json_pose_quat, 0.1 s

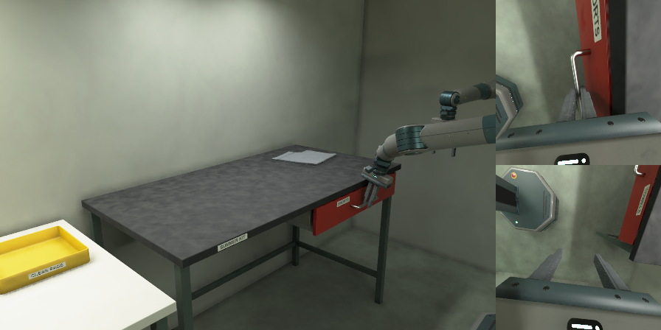R 553 -199 962, 0 0 -100, 100 0 0, 80. L 728 183 759, 26 0 -97, 97 0 26, 12. Base. Camera -104 1774 1432, 69 -67 -27, -70 -71 -2
{"right": {"position": [0.553, -0.199, 0.962], "rotation": [0.000, 0.707, 0.707, 0.001], "gripper": 0.080}, "left": {"position": [0.728, 0.183, 0.759], "rotation": [0.090, 0.701, 0.702, 0.092], "gripper": 0.012}, "base": [0.000, 0.000, 0.000]}

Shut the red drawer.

{"right": {"position": [0.553, -0.198, 0.962]}, "left": {"position": [0.732, 0.183, 0.759], "rotation": [0.092, 0.703, 0.699, 0.093], "gripper": 0.000}}
